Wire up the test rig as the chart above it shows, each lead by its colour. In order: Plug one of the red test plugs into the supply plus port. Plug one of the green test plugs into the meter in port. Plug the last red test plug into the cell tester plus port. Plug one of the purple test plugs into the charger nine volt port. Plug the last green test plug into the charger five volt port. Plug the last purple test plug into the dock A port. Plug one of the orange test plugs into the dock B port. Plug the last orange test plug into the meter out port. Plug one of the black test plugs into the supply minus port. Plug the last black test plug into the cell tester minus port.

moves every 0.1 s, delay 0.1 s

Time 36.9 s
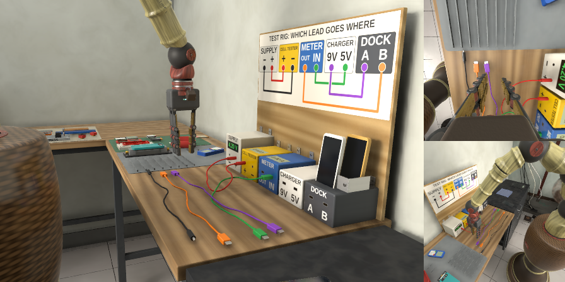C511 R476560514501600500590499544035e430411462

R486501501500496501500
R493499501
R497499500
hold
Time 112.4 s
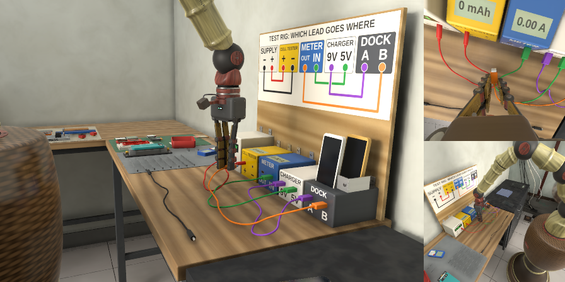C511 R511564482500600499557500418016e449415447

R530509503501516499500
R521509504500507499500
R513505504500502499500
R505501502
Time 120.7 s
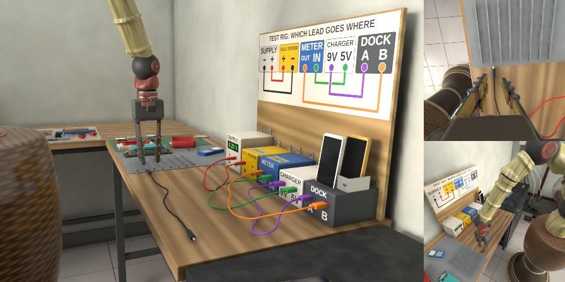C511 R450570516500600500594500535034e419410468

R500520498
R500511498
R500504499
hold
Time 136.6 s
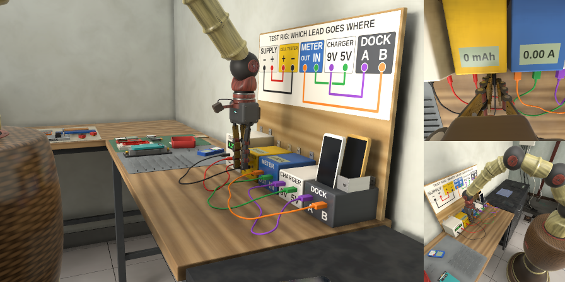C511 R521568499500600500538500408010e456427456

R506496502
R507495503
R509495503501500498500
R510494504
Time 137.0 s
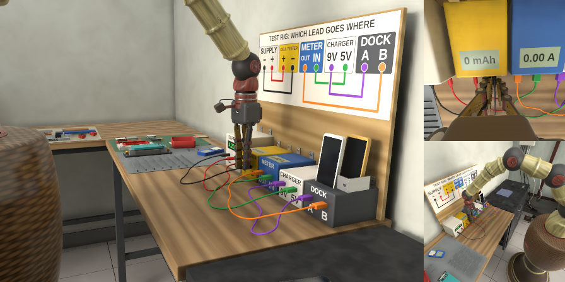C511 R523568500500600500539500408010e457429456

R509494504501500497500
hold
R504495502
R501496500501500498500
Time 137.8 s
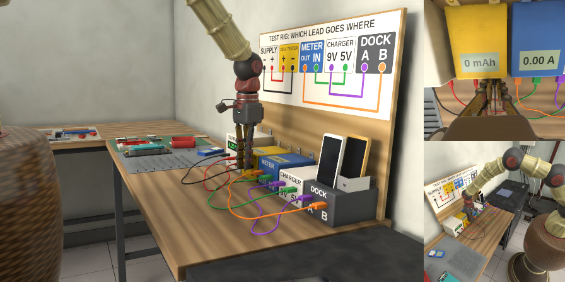C511 R524568500500600501539501408010e457429456

R496498498499500500500
hold
hold
R499498499
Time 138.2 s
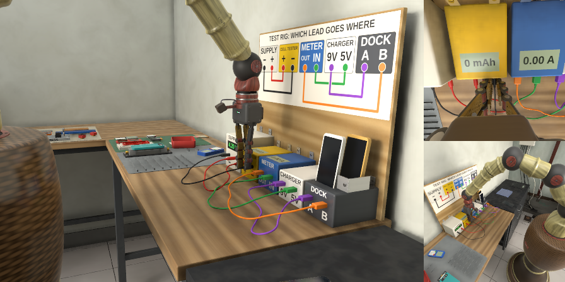C511 R524568500500600500539500408010e457428456

R500497500500500500524
hold
hold
R500497500
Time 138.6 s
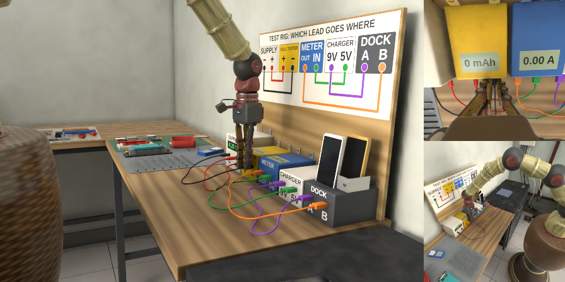C511 R524568500500600500539500408010e457428456

hold
R499499500
hold
hold
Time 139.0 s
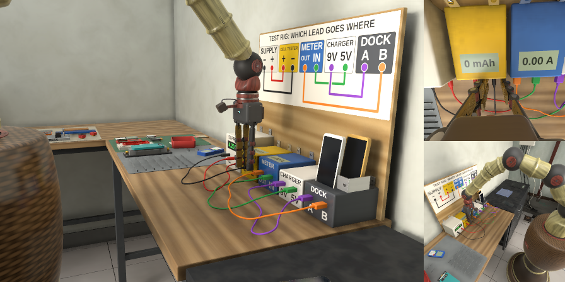C511 R524568500500600500539500408034e458429456

hold
hold
R498486499
R496471498
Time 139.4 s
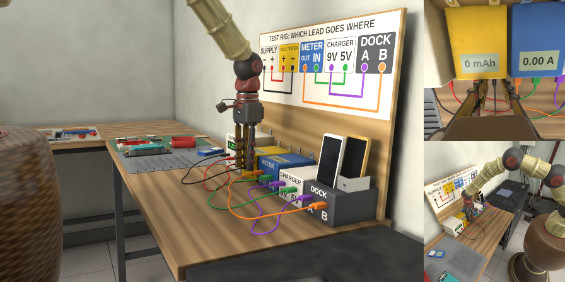C511 R524568500500600500539500408034e458429457

R493454495
R490444491500500500540
R490437489500500500540
R490435488499500501540
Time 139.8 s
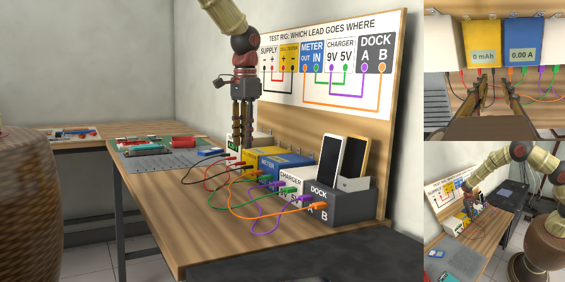C511 R522548498501600501539500408034e451417452

R491435489499500501540
R491437489500500501540
R492444490500500501540
R492453491
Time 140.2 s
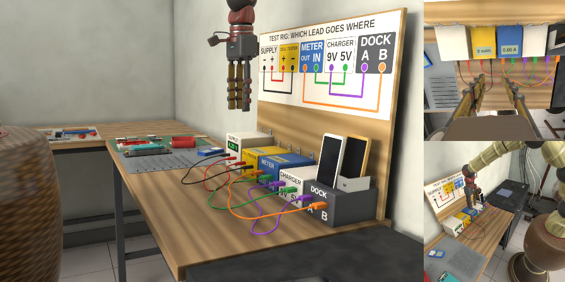C511 R518521493501600501539501408052e440402444

R494467494
R496480496
R498490498499500500500
R499494499
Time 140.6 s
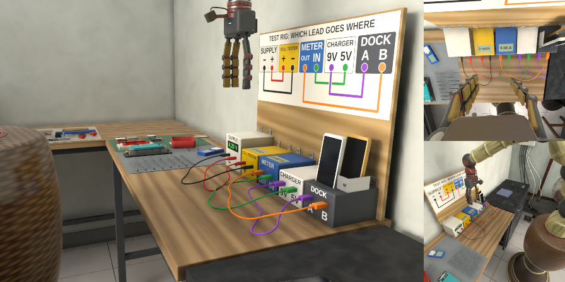C511 R517509490500600501539501408080e435396440

hold
hold
hold
hold
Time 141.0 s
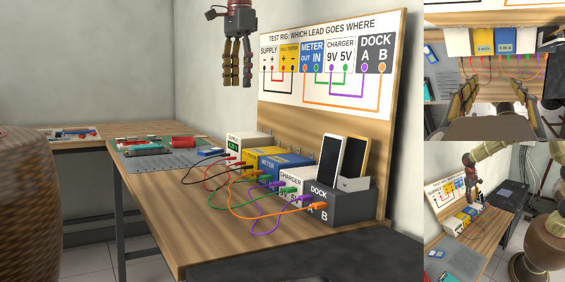C511 R517508490500600500539500408080e435395440

hold
hold
hold
hold
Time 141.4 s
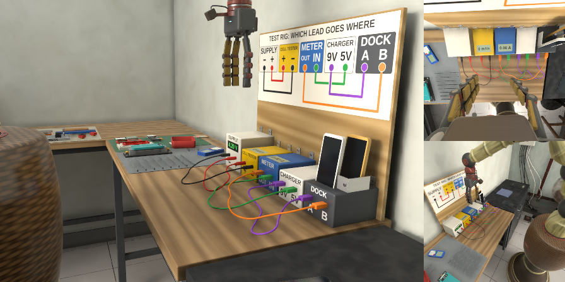C511 R517508490500600500539500408080e435395440

hold
hold
hold
hold
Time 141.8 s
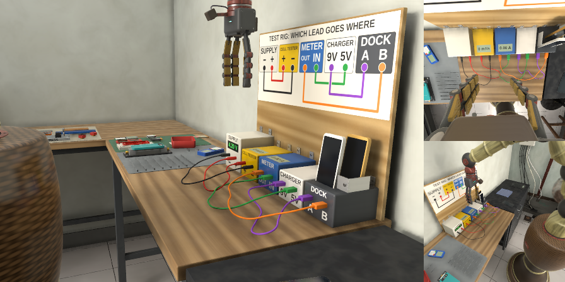C511 R517508490500600500539500408080e435395440

done
